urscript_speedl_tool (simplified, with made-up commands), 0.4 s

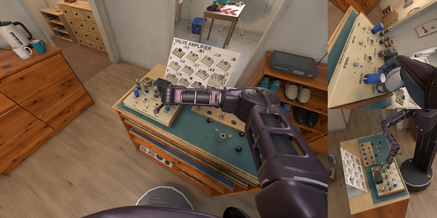R 20 502 432, 29 94 16, -45 -1 89, 21, tips 13 23 104, 20 57 105, 5 56 105, -9 36 47, -18 35 43. Base. Head 5 52. Camera 615, 0 79 62, 100 0 0

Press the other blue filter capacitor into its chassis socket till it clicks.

speedl(in_tool([0.003, -0.001, 0.018, -0.01, 0.00, -0.02]), a=5)
rq_move(240)
set_thumb([0.004, 0.032, -0.018])
set_index([-0.004, -0.019, -0.008])
set_middle([0.000, -0.019, -0.008])
set_ring([0.000, -0.001, 0.003])
set_little([0.000, 0.000, 0.000])
set_base([0.000, 0.000, 0.000])
set_head([0.00, 0.00])
